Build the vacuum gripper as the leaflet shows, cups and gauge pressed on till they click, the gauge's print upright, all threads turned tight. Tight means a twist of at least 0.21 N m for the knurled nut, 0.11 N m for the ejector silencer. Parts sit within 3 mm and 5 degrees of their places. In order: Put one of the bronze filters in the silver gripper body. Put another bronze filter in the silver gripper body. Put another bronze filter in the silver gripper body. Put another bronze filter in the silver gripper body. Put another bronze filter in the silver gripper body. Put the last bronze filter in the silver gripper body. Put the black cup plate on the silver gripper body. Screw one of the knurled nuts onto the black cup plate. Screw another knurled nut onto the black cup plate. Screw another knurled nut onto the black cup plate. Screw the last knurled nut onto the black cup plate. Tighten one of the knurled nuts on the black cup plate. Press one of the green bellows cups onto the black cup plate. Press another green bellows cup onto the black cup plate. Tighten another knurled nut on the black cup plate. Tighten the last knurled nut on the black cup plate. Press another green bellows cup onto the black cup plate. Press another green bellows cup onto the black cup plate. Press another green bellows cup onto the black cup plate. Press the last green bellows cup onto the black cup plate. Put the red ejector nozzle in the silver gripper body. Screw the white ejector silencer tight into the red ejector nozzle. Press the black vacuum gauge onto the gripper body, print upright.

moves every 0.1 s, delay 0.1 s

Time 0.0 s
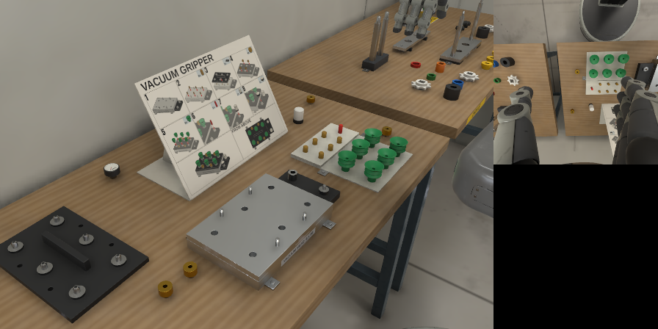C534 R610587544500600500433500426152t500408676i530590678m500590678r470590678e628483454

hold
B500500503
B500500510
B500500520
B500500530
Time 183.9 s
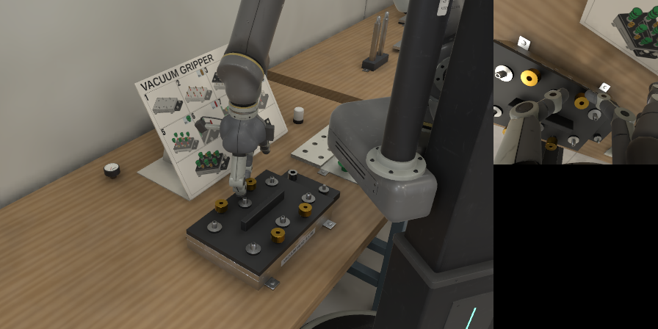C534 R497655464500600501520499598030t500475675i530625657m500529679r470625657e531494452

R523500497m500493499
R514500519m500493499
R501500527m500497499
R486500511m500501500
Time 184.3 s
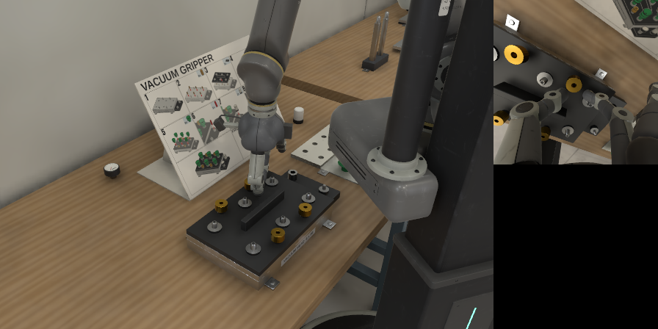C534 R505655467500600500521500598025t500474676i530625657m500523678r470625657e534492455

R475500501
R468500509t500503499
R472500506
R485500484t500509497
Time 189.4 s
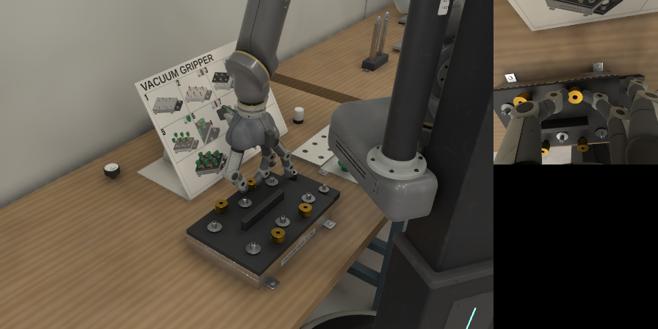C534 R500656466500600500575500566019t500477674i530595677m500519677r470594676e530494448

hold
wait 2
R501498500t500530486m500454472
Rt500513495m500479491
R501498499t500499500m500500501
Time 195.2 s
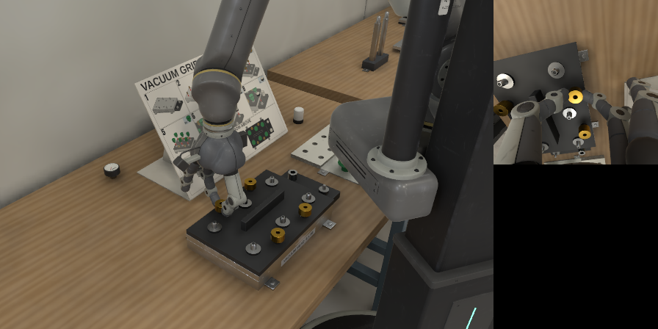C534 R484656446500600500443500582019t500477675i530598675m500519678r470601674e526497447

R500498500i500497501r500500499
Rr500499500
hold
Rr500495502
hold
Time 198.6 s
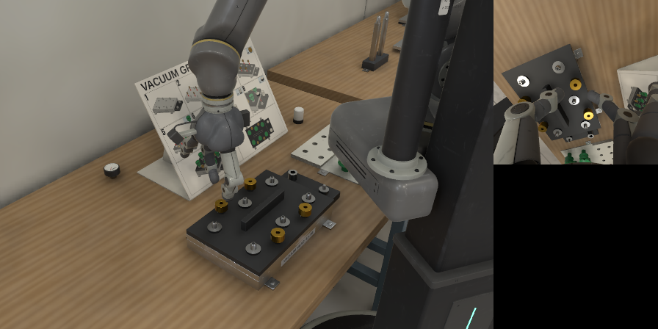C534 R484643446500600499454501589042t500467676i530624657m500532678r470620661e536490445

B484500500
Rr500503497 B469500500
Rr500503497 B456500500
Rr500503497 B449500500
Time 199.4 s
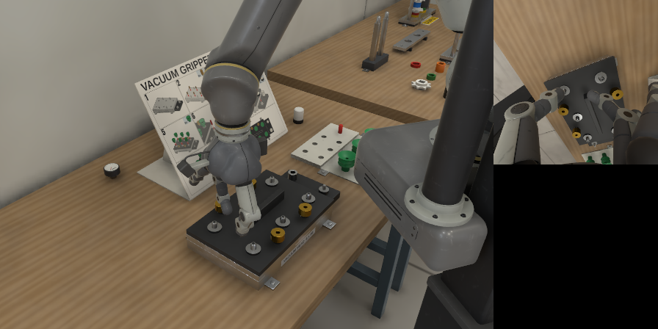C534 R492643418500600499453501589042t500467676i530624657m500532678r470616665e545490417

hold
Rr500505496
Rr500505496
hold
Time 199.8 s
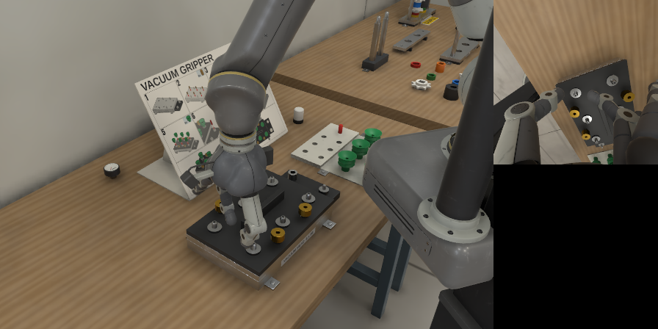C534 R494643413500600500453501589042t500467676i530624657m500532678r470621661e546490412

hold
hold
R506495510500501500500t500497500m500502500
R513491520500502500500t500489500m500511500
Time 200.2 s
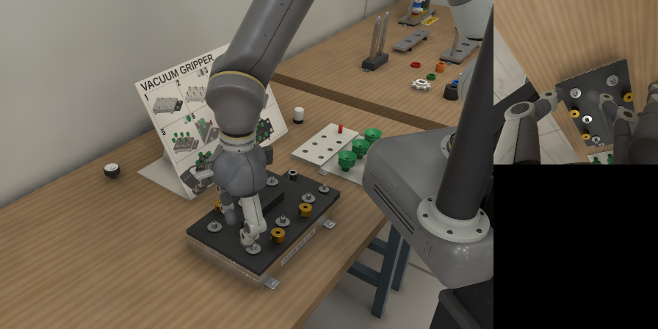C534 R494643413500600499454501589042t500467676i530624657m500532678r470625657e546490412

R522492533500503500500t500489500
R528496543500504500500
R532499549500505500500
R535500552500506500500
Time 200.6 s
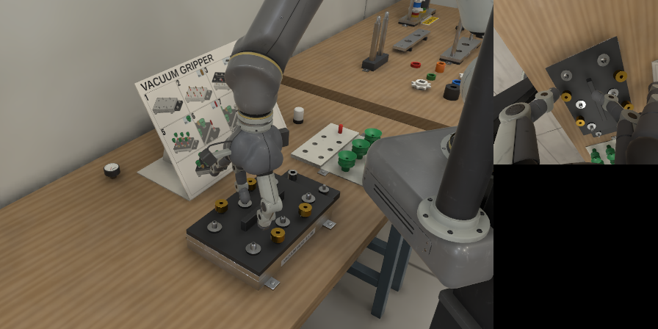C534 R503640426500600499457501590061t500457676i530624657m500541678r470625657e554487417

R536499552500506500500
R537499551501506499500
R537500551501505499500
R537501551501505500500
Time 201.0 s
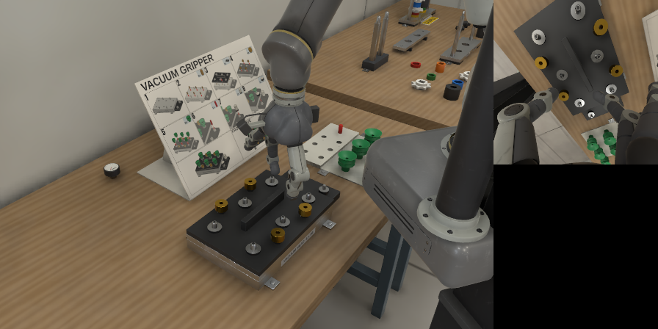C534 R519640449500600499466501594063t500456676i530624657m500542678r470625657e562485426

R538500551501506500500
R539500550501506499500
R539501549501505499500
R539503549500505499500
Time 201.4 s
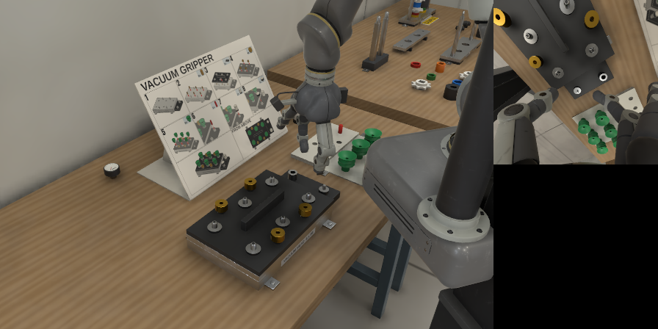C534 R536640472500600499474500597063t500456676i530624657m500542678r470625657e568485435

R539506548500506500500
R539511546501506500500
R534517539501504499500
R527521531501503499500
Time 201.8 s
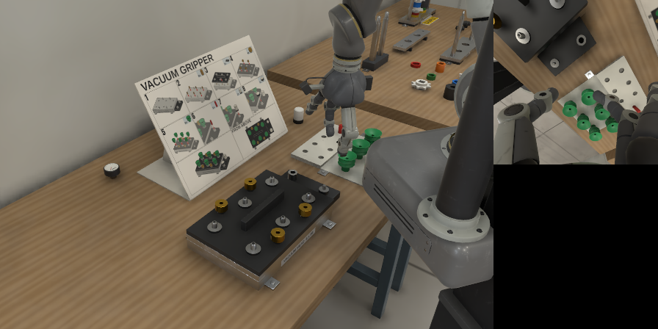C534 R553643493499600499482501598063t500456676i530624657m500542678r470625657e572488448

R517521521501503500500
R510518512
R505510504
R501503501
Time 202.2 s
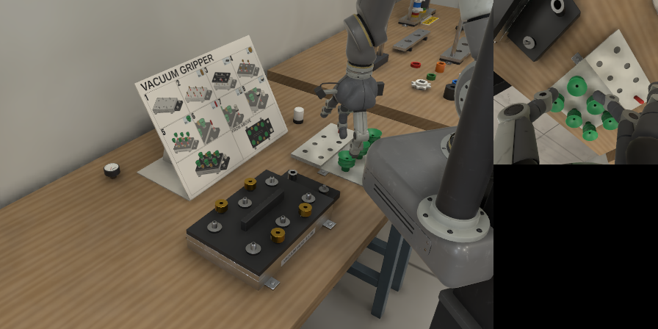C534 R562652503500600499486501599063t500456676i530624657m500542678r470625657e573495460

hold
hold
R499511500t500505500m500495500
R499521501501500499500
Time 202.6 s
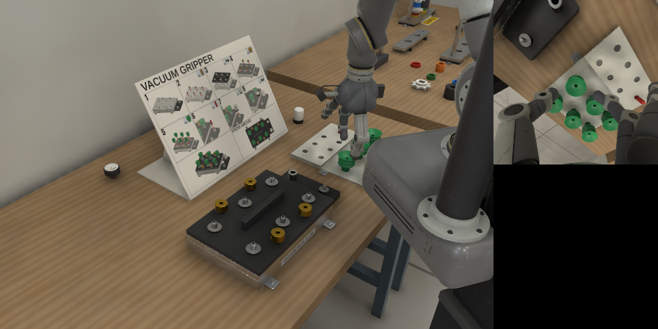C534 R562652503500600500486500599063t500456676i530624657m500542678r470625657e573495461

R499523501t500505500
R499520501t500505500m500495500
R501516500t500505500m500495500
R501513500t500505500m500495500
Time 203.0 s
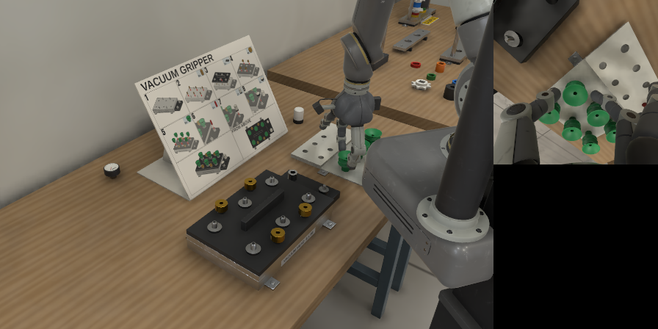C534 R562662504501600500486500599054t500461676i530624657m500538678r470625657e570501467

R500507500t500506500m500495500
Rt500506500m500495500
Rt500506500m500495500
Rt500501500m500499500
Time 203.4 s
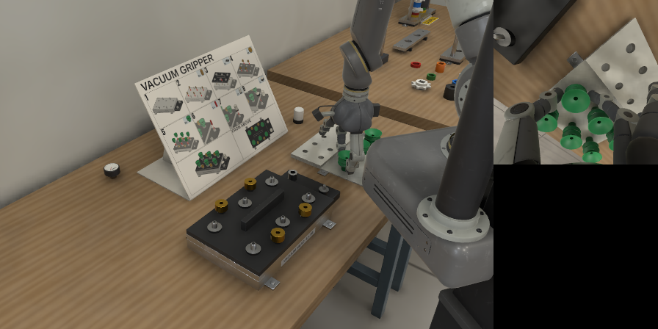C534 R562665504501600500486500599042t500466676i530624657m500532678r470625657e569503470

R500500500t500509497i500497503m500486496r500497503
Rt500518494i500493506m500473490r500493506
R500498500t500524491m500464485r500493506
R500488500i500492506r500492506
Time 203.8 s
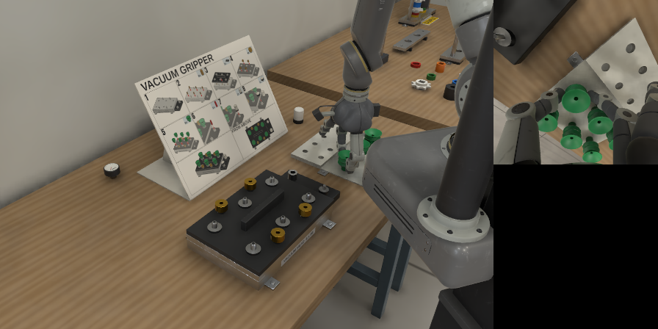C534 R562665504501600501486500599038t500469676i530622659m500530678r470622659e569503470

R499476499t500524492i500492506m500464486r500492506
R493465494500498500500i500492506r500492506
R486460487500496500500i500492505r500492505
R475463477500494500500i500492505r500492505
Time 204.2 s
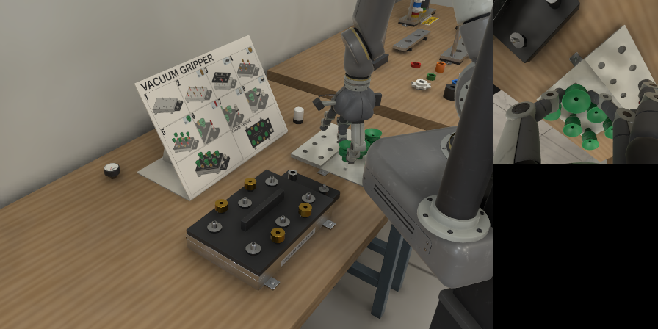C534 R561656503500600501485499599037t500469675i530612667m500530677r470613667e571497462

R466470469499492500500i500492505r500492505
R459480464499490500500t500523492i500492505r500492505
R456489462499489500500
R456495461499489500500
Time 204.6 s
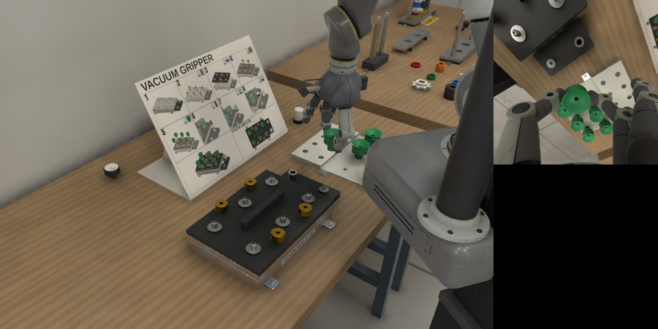C534 R547642490500600501473499596037t500470675i530603673m500530677r470603673e570488445

R455498460500489500500
R455500460500489500500
R455500460499489500500
R456500460499489500500
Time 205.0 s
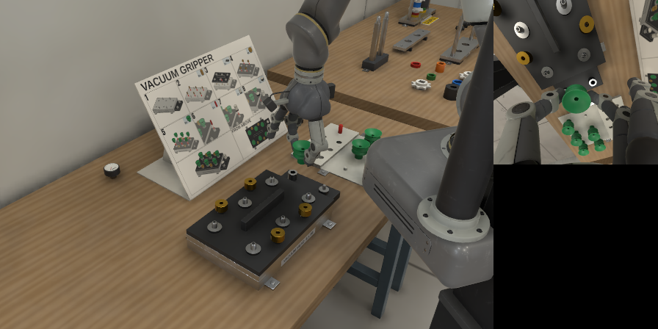C534 R527641473500600501457499590037t500470675i530600675m500530677r470600675e563487436

R456500461499489501500
R456500460499489501500
R455500461500489501500
R455501461500489501500
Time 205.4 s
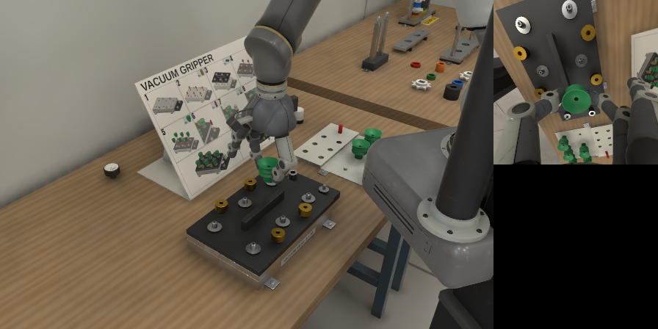C534 R507641455500600500442500582037t500470675i530600675m500530677r470600675e554489430

R457503462499489500500
R463506466499491500500
R469509472500492501500
R478511480500494501500
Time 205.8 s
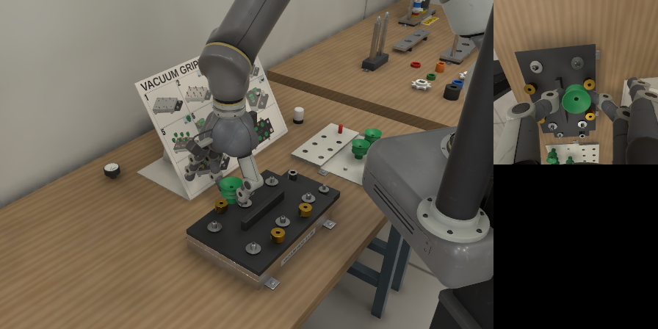C534 R488642438501600500430500571037t500470675i530600675m500530677r470600675e544493425

R486511488499497501500
R493507495
R498502499500499501500
hold
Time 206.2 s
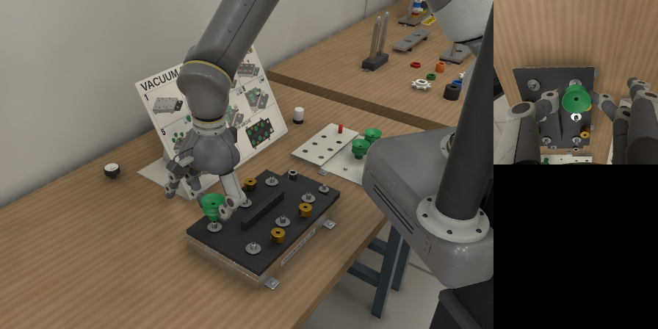C534 R481647432500600500426500567037t500470675i530600675m500530677r470600675e538497424

R501500500
Rt500527490m500458481r500500499
R501502499t500537483m500445469
R502503498t500539482m500443467r500499500
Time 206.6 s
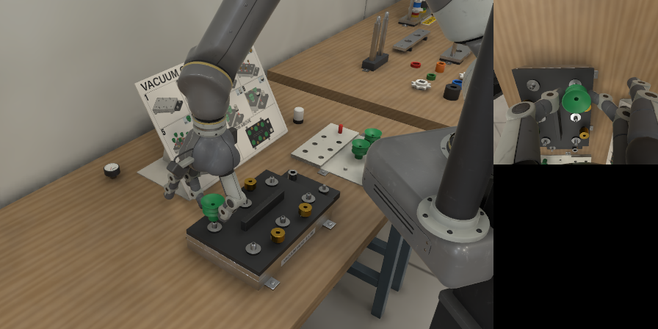C534 R481647432500600500425500567037t500470675i530600675m500530677r470599675e538497424

R501505499t500539481m500443466r500496502
R500505500i500499500
R500505500
R500505500
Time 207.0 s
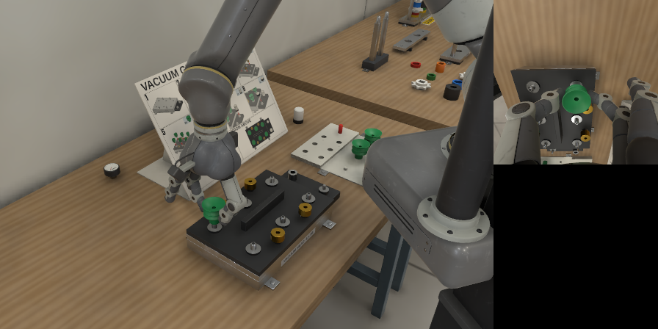C534 R481649432500600500425500567036t500470675i530599675m500530677r470597676e536498424

R501505500t500538482i500497501r500499500
R501506500
R500506500
R500505500
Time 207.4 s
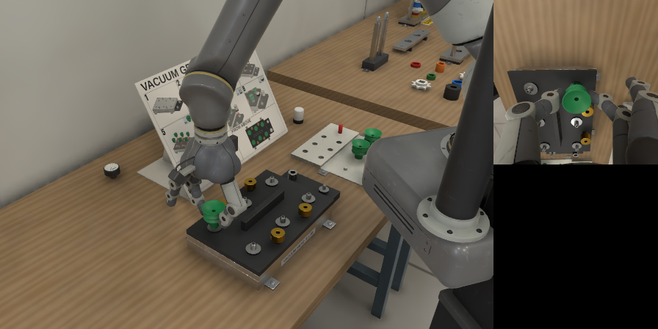C534 R481651432500600500426500567036t500470675i530596676m500530677r470595676e535499424

R500505500
R501506500
R500508500
R500511500
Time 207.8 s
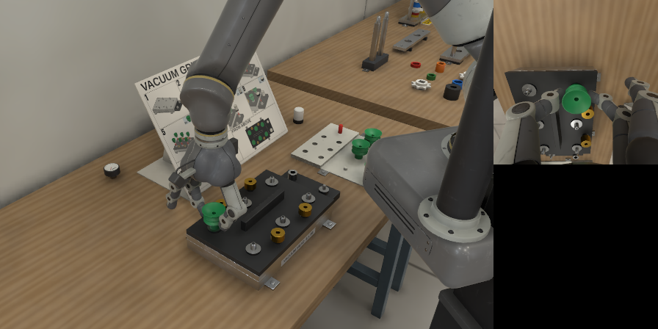C534 R481652432499600500426499567036t500470675i530596676m500530677r470595676e534500424

R500513500
R501514500
R500511500i500499501m500444468
R499501500
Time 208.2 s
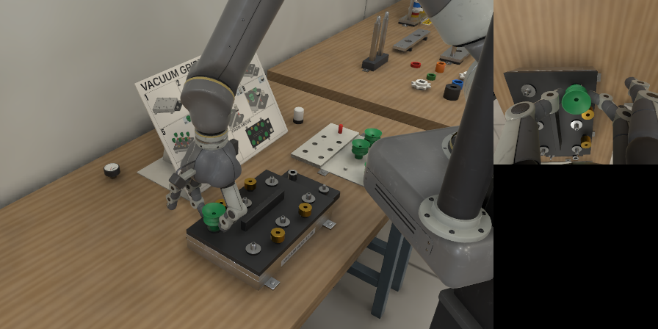C534 R481653432499600500426499567036t500470674i530596676m500529676r470595676e533500424

R500501500500500500500
R500502500
hold
hold
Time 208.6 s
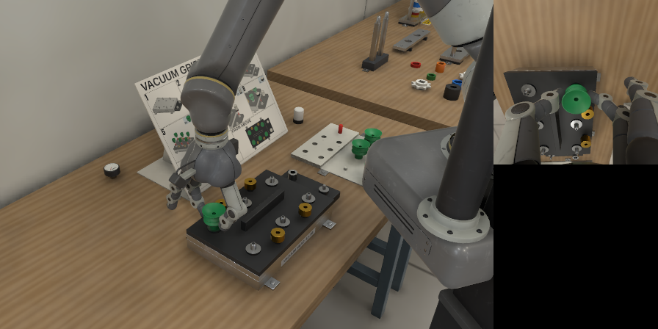C534 R481653432499600501426499567036t500470675i530595677m500529677r470595676e534500424

hold
R500500500
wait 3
R500501500t500527490m500460483
R500502500500499499500t500507499m500490498
Rt500499500m500501500
Rt500498500m500502500
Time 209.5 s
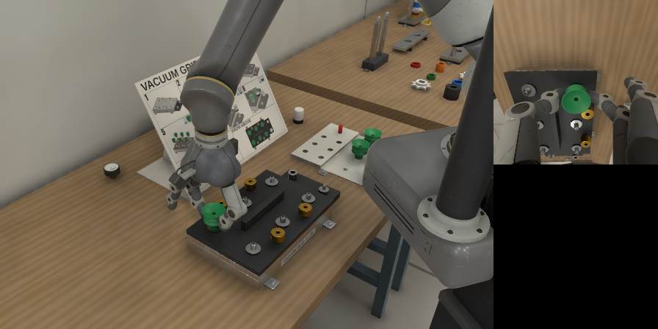C534 R481653432499600501425499566037t500469675i530595677m500530677r470595676e534500424

Rt500497500m500502500
Rt500495500i500504498m500504500r500504498
Rt500488500i500516491m500511500r500515492
R501498500i500521487m500510501r500520489
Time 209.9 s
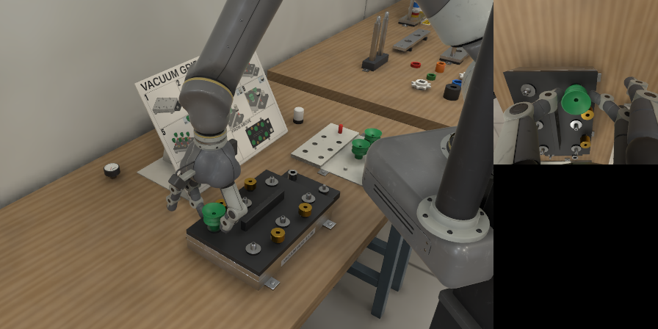C534 R481653432500600501425499566044t500466675i530595676m500533677r470595676e533500424

R501489500t500492501i500520487m500507501r500520488
R502481501i500515489r500515489
R508484507i500510492r500510492
R518492516i500506495
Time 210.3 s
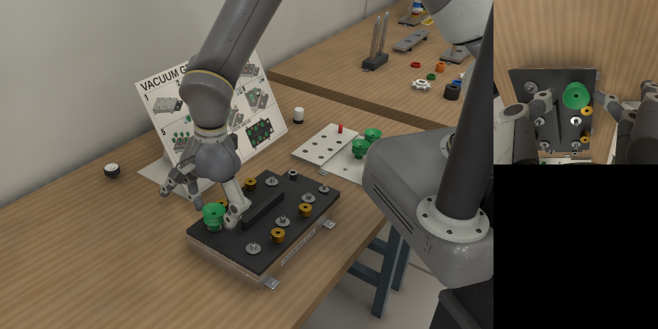C534 R481649432500600501425499566063t500456676i530618662m500542678r470619662e537498423

R529497526500499500500r500505496
R538499533r500503497
R545500536499499500500r500502498
R548500537
